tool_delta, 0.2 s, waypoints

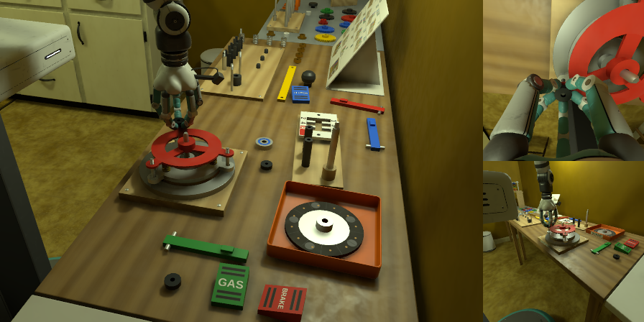R -141 511 917, 0 100 0, -87 0 -49, 25, tips 0 -20 146, 19 -6 146, 11 16 147, -13 17 146, -20 -6 146. Camera 613, 1 56 83, 100 -2 0

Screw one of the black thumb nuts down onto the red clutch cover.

R500500500500500497501t500499500i501500500m499500500r500501500l499500500
